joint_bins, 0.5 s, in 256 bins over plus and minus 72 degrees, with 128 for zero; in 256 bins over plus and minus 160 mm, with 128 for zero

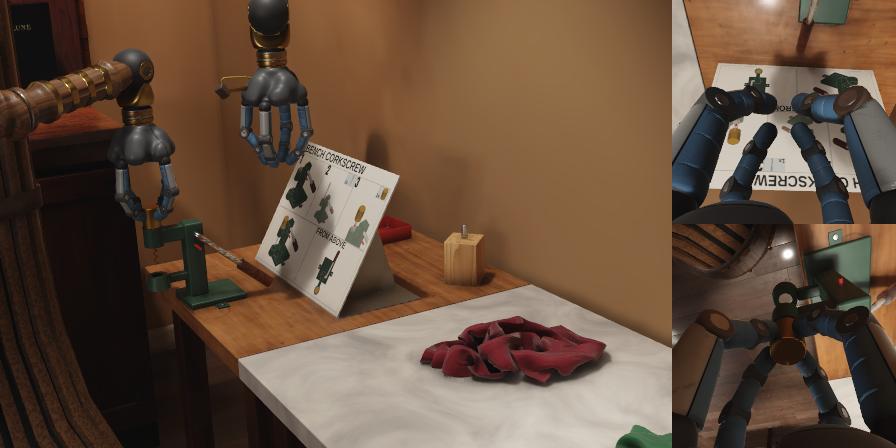R joints 22 37 -104 109 35 -97 88, 366 114 205, 1 0 -100, 100 3 1, 28, tips 0 -22 177, 27 -2 176, 1 26 176, -21 -1 174. L joints 65 69 -110 113 62 -82 73, 561 292 298, 0 0 -100, -95 -32 0, 29, tips 0 25 179, 24 0 179, 0 -24 179, -24 0 179. Torso joints 659. Base. Camera 1671 -1133 699, -54 79 -29, 83 55 -5

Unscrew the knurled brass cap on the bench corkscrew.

116 155 114 128 148 148 44 16 128 128 128 128 129 127 128 128 128 127 128 129 128 128 128 128 128 128 128 38 128 128 128 128 128 128 128 128 128 128 128 128 129 128 128 128
